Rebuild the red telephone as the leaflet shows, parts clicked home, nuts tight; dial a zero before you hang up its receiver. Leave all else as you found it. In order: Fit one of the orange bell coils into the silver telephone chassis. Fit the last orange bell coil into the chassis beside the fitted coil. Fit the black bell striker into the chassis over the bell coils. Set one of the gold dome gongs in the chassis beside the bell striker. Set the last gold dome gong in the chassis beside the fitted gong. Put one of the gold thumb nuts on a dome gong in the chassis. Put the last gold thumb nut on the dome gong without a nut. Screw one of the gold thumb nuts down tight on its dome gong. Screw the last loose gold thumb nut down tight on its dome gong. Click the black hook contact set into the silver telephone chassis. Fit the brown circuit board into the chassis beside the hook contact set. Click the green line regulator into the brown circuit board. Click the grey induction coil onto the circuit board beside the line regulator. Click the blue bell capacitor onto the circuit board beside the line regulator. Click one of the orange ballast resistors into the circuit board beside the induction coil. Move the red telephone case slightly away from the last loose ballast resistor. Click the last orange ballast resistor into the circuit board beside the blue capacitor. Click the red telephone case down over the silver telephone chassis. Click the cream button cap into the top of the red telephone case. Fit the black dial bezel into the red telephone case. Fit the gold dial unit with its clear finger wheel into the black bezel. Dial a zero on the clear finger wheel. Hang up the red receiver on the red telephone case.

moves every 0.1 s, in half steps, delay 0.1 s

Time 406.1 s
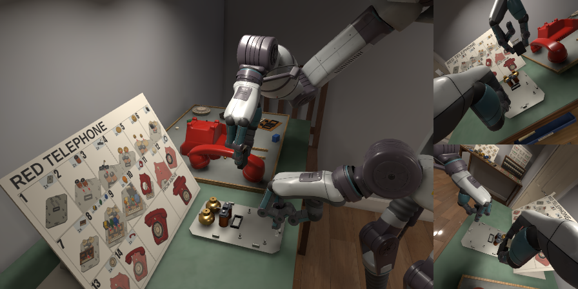C527 R513591413499600496457496410014t523534653i524582655m509556579e571583528 L532611379476597509592525469000t529446600i526441653m508446593e670578316

R489568421497486500500
R493576446497492500500
R497572472
R498556491
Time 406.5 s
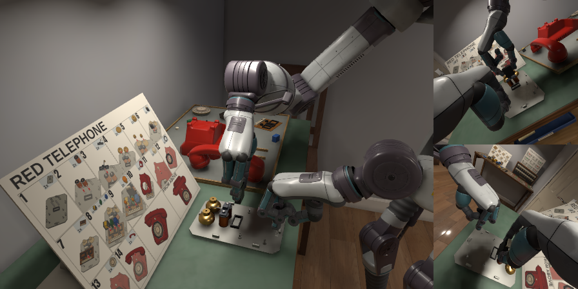C527 R511604397501600496466496406014t524534653i524582655m509556579e571585518 L532611379476597509592525469000t529446600i526441653m508446593e670578316

R500540500
R500524500
R502516499
R502510499
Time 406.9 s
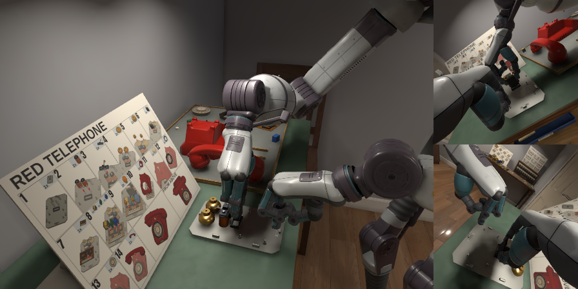C527 R511612397500600495466496406014t524534653i524582655m509556579e574587519 L532611379476597509592525469000t529446600i526441653m508446593e670578316

hold
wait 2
Rt503530490
hold
hold
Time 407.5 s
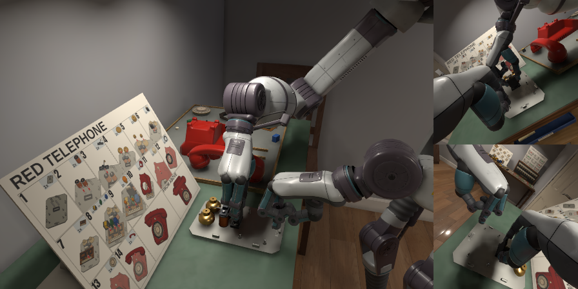C527 R511613397500600495466495406014t523534653i524582655m509556579e574587519 L532611379476597509592525469000t529446600i526441653m508446593e670578316

R497502500501498502500
R496504498501496502500
R496506498500496500500
R499508498500498500500
